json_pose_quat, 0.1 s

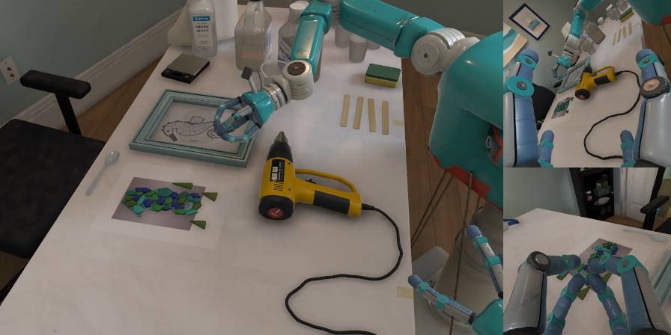R 545 -424 144, 97 0 -24, -20 -55 -81, 18, tips 0 -19 120, 13 0 119, 0 13 119, -13 0 119. L 458 111 211, -30 -94 -15, -95 30 -3, 126, tips 0 73 123, 73 0 123, 0 -73 123, -73 0 123. Camera 903 256 778, -39 -60 -70, -83 55 -1
{"right": {"position": [0.545, -0.424, 0.144], "rotation": [0.291, -0.694, 0.374, -0.541], "gripper": 0.018, "thumb": [0.000, -0.019, 0.120], "index": [0.013, 0.000, 0.119], "middle": [0.000, 0.013, 0.119], "ring": [-0.013, 0.000, 0.119]}, "left": {"position": [0.458, 0.111, 0.211], "rotation": [0.521, 0.439, -0.617, 0.394], "gripper": 0.126, "thumb": [0.000, 0.073, 0.123], "index": [0.073, 0.000, 0.123], "middle": [0.000, -0.073, 0.123], "ring": [-0.073, 0.000, 0.123]}}

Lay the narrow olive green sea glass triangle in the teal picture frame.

{"right": {"position": [0.560, -0.421, 0.129], "rotation": [0.250, -0.709, 0.431, -0.499], "gripper": 0.036, "thumb": [0.000, -0.025, 0.124], "index": [0.024, 0.000, 0.123], "middle": [0.000, 0.024, 0.123], "ring": [-0.024, 0.000, 0.123]}, "left": {"position": [0.458, 0.112, 0.211]}}
